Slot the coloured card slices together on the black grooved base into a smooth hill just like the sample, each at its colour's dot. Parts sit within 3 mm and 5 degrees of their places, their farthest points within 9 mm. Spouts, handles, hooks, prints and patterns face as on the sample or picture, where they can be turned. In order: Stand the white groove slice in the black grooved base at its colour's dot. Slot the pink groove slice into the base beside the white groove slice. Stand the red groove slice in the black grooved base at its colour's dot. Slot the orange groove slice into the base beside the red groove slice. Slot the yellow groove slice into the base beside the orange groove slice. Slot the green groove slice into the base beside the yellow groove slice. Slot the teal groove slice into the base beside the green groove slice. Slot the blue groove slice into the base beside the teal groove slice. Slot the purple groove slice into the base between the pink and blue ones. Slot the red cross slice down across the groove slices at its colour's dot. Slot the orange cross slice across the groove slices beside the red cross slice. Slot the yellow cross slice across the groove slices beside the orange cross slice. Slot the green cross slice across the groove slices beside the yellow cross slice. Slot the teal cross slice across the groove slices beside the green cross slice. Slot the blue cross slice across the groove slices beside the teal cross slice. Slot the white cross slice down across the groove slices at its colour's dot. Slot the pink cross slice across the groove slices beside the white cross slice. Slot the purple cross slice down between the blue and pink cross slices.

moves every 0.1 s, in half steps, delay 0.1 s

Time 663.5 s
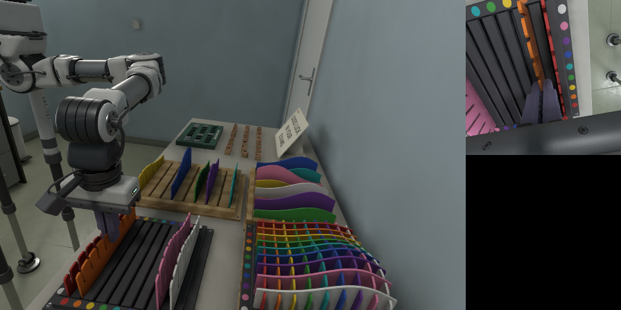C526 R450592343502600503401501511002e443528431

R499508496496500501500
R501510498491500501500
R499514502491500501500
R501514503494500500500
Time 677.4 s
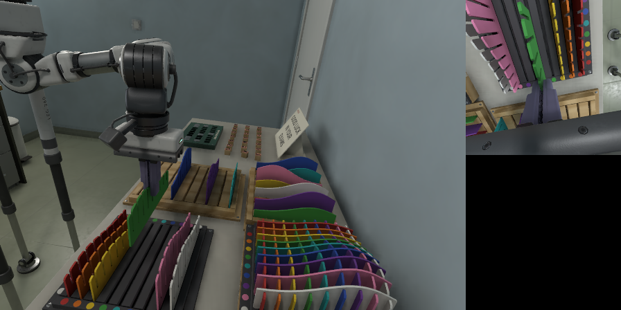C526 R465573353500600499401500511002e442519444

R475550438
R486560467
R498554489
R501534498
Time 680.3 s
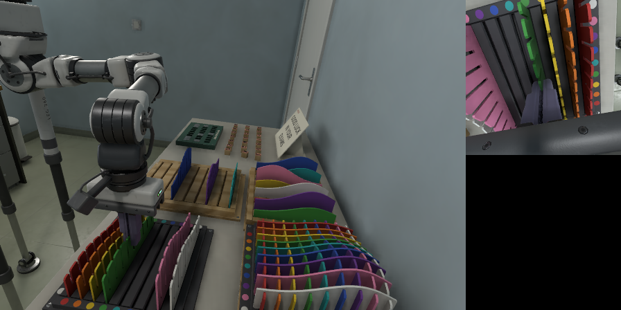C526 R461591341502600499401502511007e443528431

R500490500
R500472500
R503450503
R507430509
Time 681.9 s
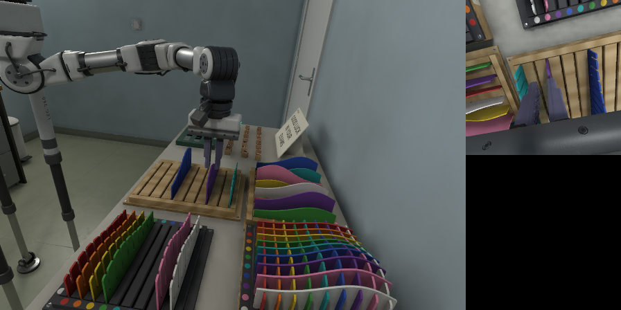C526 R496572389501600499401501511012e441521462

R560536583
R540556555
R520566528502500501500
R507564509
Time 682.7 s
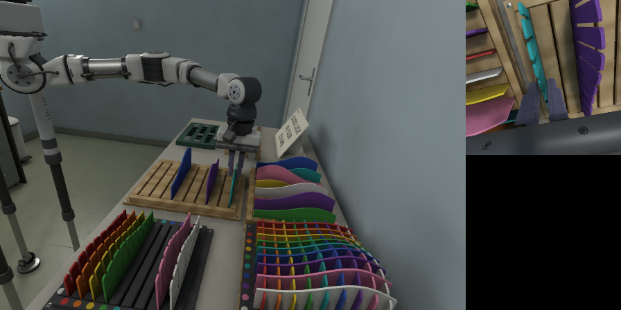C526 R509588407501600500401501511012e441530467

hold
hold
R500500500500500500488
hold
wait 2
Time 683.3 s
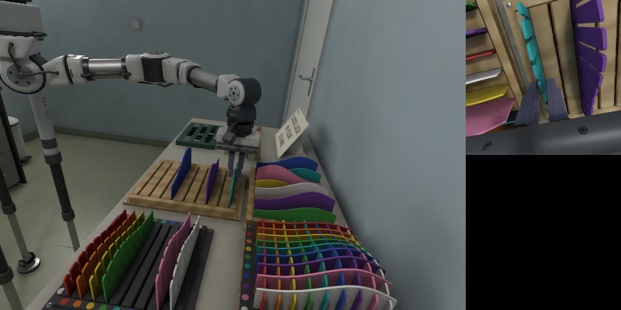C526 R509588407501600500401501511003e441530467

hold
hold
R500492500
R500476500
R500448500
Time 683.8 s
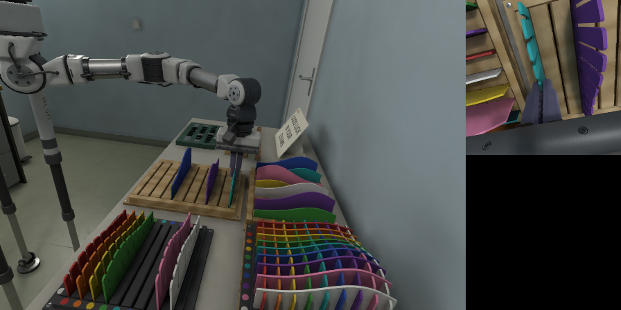C526 R509588407501600500401501511002e441530467

R500416500
R499398497
R498396495
R487412478
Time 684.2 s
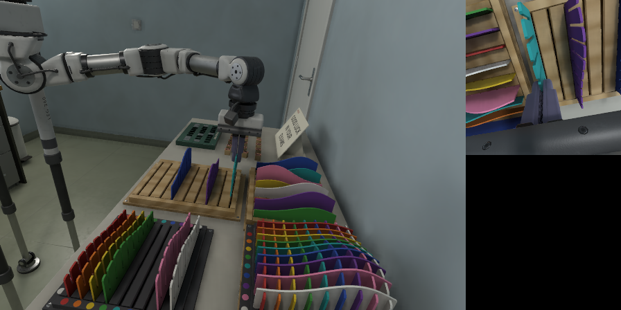C526 R509574407501600500401501511002e440523466

R470434453
R449460422
R436482401e506494466
R429498390
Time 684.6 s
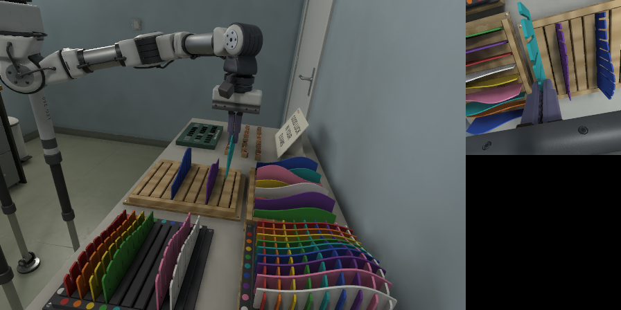C526 R503559398501600500401501511002e439515462

R426506386
R426508386
R427508385
R427508385
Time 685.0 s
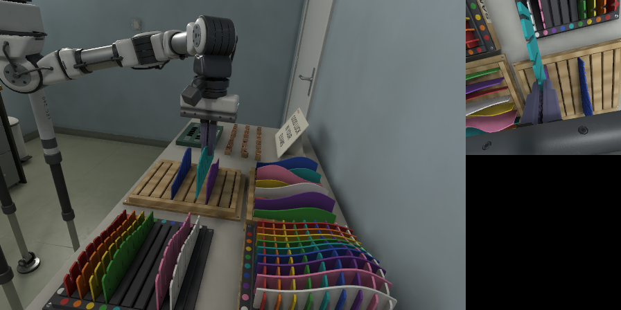C526 R489560376501600500401501511002e441515452

R426508386
R428516392
R433528397
R445548417
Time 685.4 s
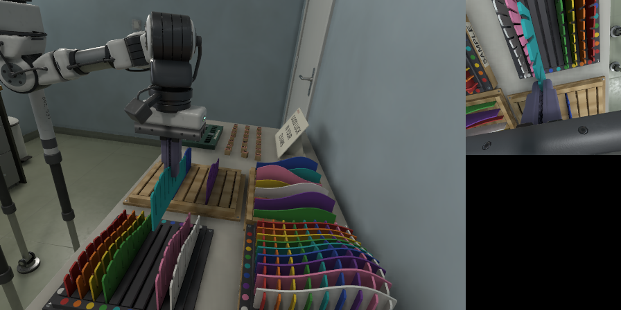C526 R474562353501600500401501511002e441515437

R464566447
R483580477
R494582492
R499566497
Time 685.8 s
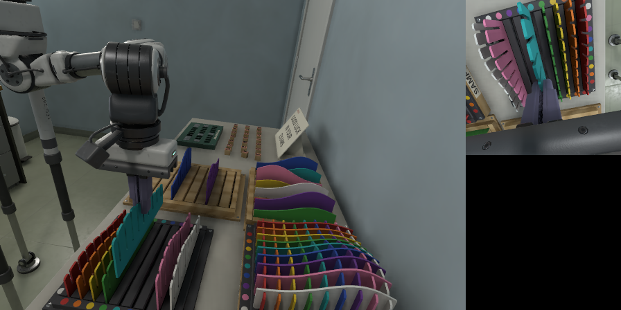C526 R466576341500600500401500511002e442523429

R502538501
R501514503
hold
R500500500
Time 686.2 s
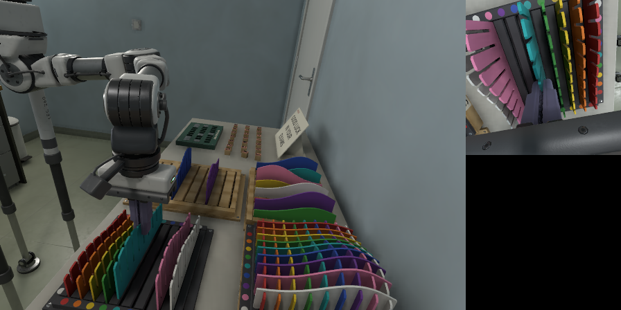C526 R466583341500600499401500511002e442525429

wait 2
R500506500505500498500
R500514500508500496500
R498518499508500496500
R498516499504500499500
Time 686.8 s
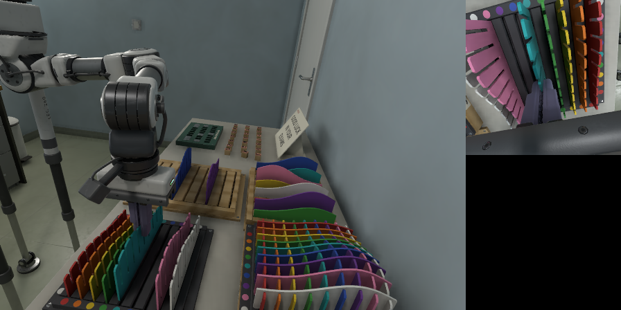C526 R466584341502600502401501511002e442525428

R499512496
R499508491
R500508494496500501500
R500508500491500501500
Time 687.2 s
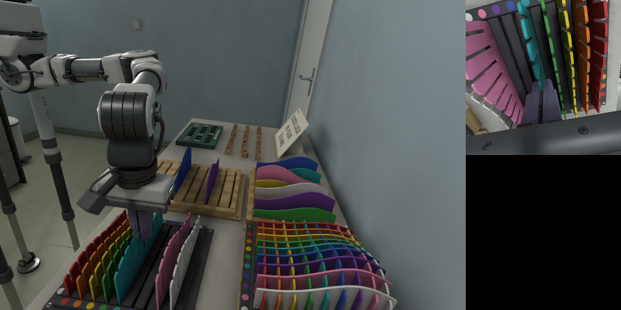C526 R466587340502600505401501511002e442526425

R501512503489500500500
R501514504491500501500
R499508502
R500502500500500500500
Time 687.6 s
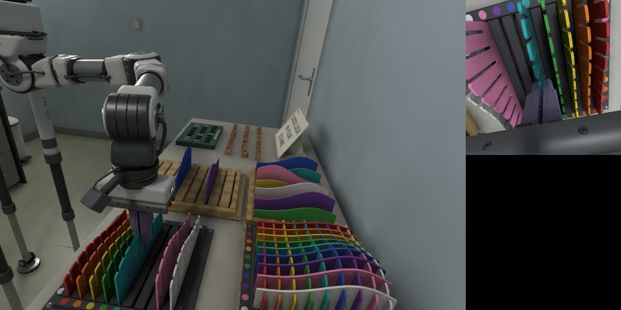C526 R466589341501600499401502511002e443528430

hold
hold
hold
R500500500502500501510
hold
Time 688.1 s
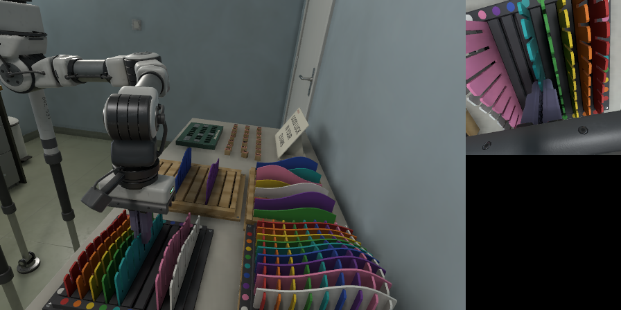C526 R466588341502600499401502511002e443528429

hold
R500502500500500500500
hold
hold
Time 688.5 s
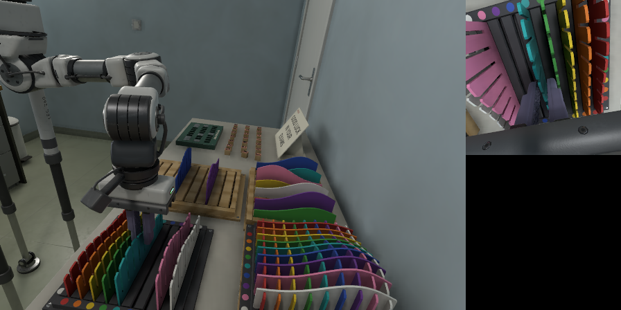C526 R466589341501600499401501511012e443528429

R500490500
R500472500
R501448503
R503426510
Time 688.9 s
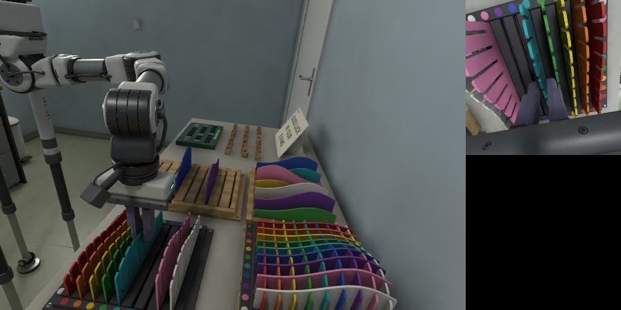C526 R466585341501600499401501511012e443527429

R505422534
R505436568
R508460603
R511478625
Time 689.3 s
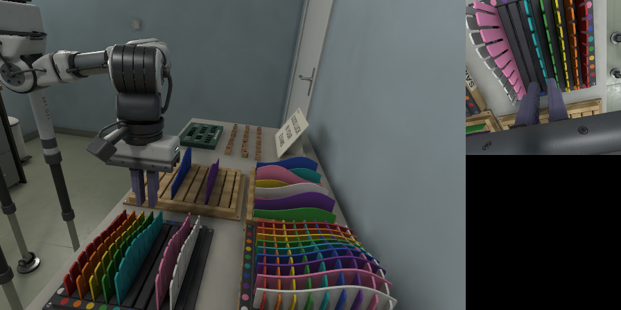C526 R466572350502600499401502511012e442520435

R512492634
R512498638
R512500638
R512500640
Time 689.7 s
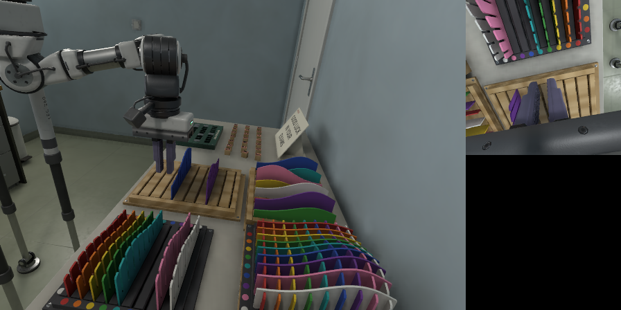C526 R469570377502600499401502511012e440517460

R511506636
R510516631
R508534609501500503500
R505554576
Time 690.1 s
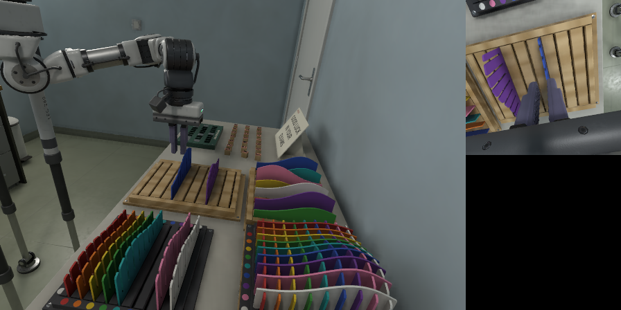C526 R471572403501600499401501511012e432518483

R503566539
R501566515
R501550504
R500528500
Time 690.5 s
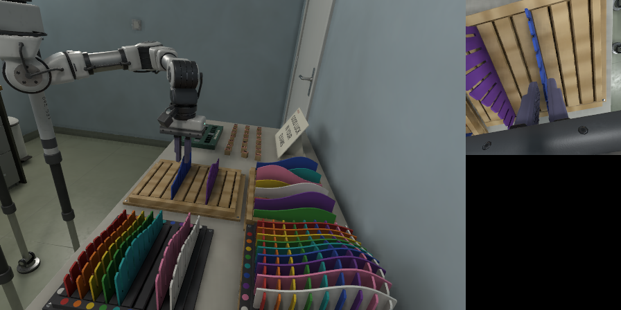C526 R472586411500600500401500511012e429525492

R499510497
hold
hold
hold
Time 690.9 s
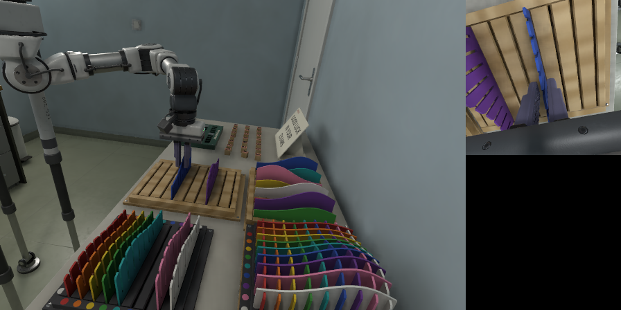C526 R471587411500600500401500511012e429526491

R500500500500500500488
hold
hold
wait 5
R500498500
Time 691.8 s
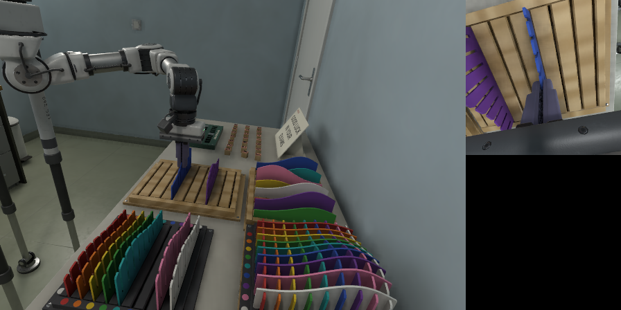C526 R471587411500600500401500511002e429526491

R502486501
R502468501500498500500
R501446498500496500500
R501434490499488497500
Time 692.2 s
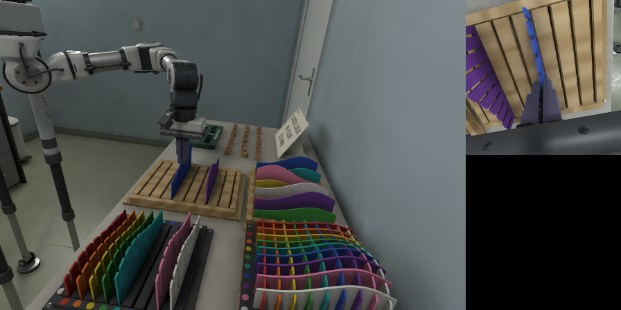C526 R471581411500600500401500510002e429523491

R500434470500466500500
R500442451500442500500
R499456432500418500500
R500468423500402500500
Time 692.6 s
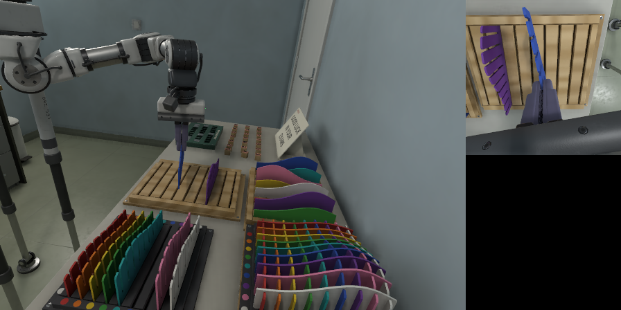C526 R471569402501600500403501475002e431515484

R499478419500392500500
R500482417501390498500
R500486417499392497500
R500486417499392497500e521498429
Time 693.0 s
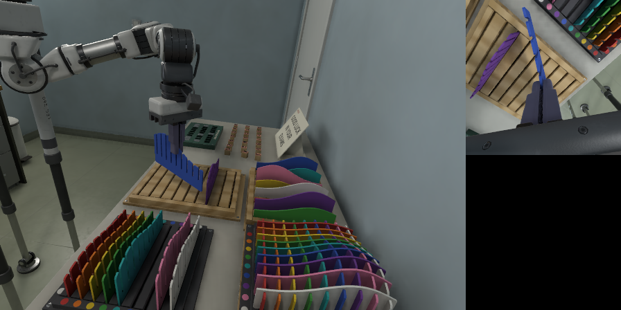C526 R471566388501600500438501421002e434509473

R501486420498390499500e521508429
R499488419500390500500e516500425
R499486419500390500500
R498486416499392497500e511502423
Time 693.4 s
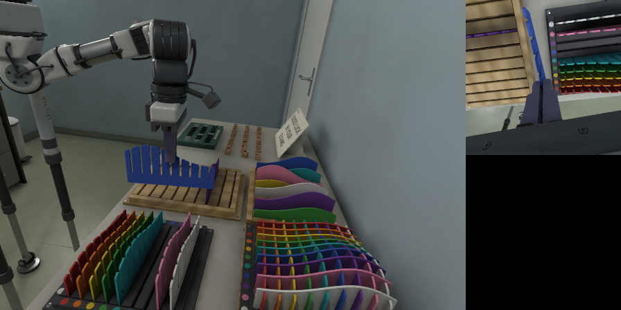C526 R471563371501600500508500400002e438508458

R500488417499392497500e509508422
R499492419498392499500
R501494420500390500500
R500500422500394500500
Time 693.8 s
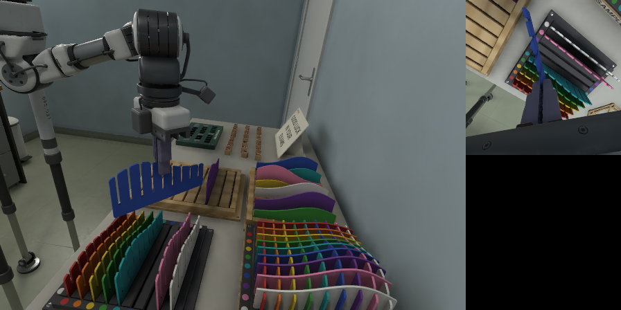C526 R471561355501600499574499433002e439508442

R500514430501410498500
R499532442499430497500
R498554463498458499500
R500570483498480499500
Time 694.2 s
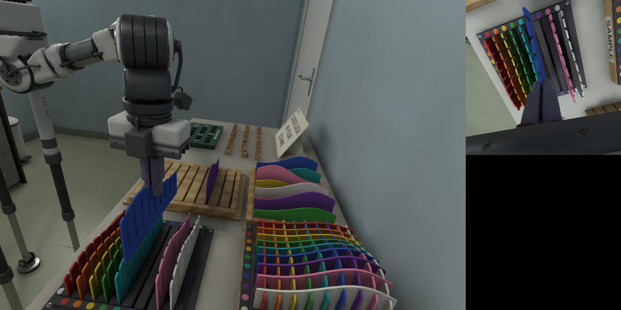C526 R471566341501600500599499486002e438509426

R499580496500494500500
R498576499
R500552500
R500524500
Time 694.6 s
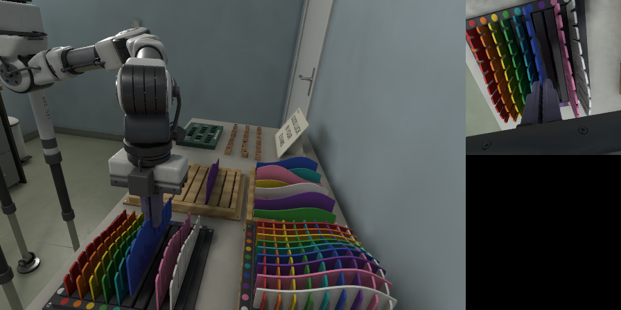C526 R471579340501600500599499489002e439514426

R500506500
hold
hold
hold
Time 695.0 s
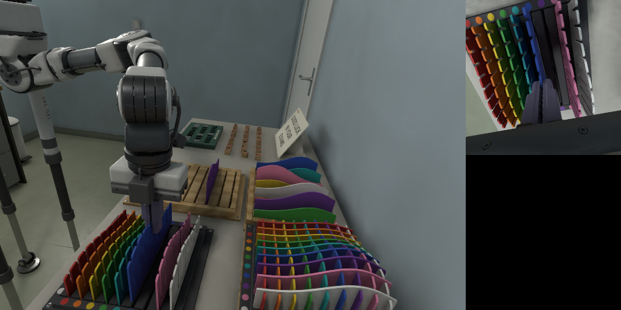C526 R471581340501600500599499489002e440516426

R500506500503500499500
R500512500507500498500
R499518497
R499516497504500499500
R499510496
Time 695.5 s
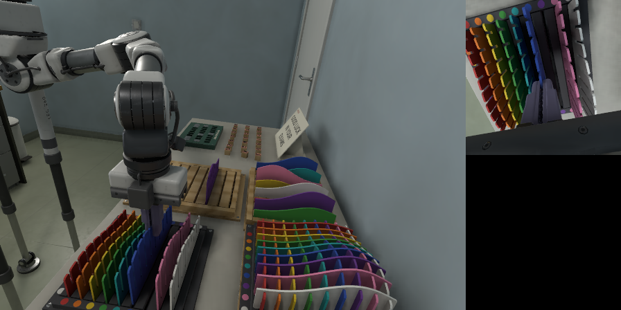C526 R471584340502600503599498489002e440517423

R500506494500500500500
R499508496496500501500
R500510500491500501500
R501512504489500500500
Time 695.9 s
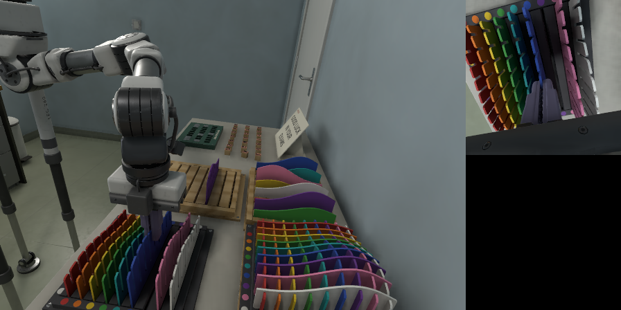C526 R471585340502600503599498489002e440517423

R501514504
R499508502
R500502500
R500500500
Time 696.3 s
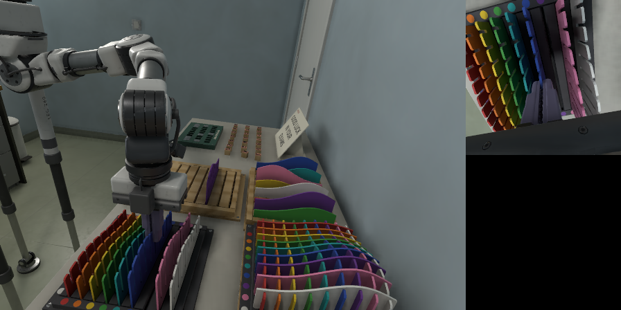C526 R471586340502600498599498489002e441518426

hold
hold
R500500500500500500510
hold
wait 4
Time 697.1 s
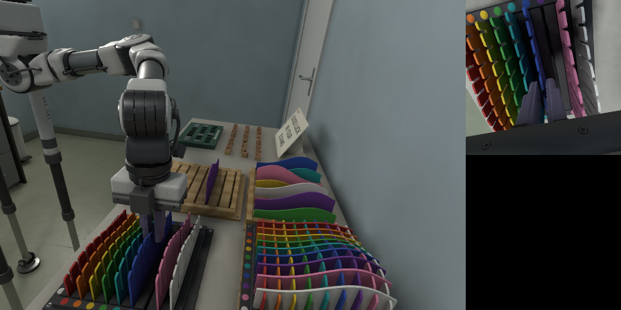C526 R471586340502600498599498489012e441518426

R500492500
R500476500
R502452501500502500500
R503432503500504500500
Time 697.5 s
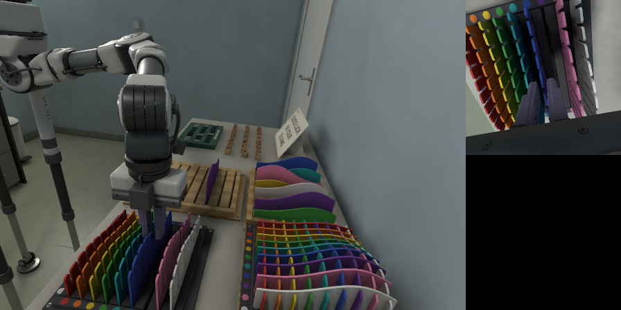C526 R471583340502600498599498489012e440517426

R507428515500516500500
R512438532500536500500
R517456553502562501500
R523470568502586501500
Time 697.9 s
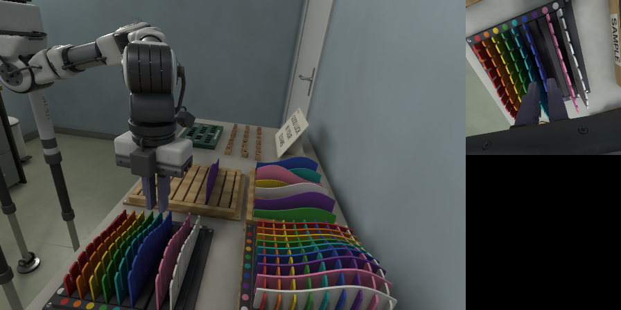C526 R473569346502600498594498466012e439511431

R524482575502602501500
R527492578500606500500
R526498577500608500500
R527500580500608500500
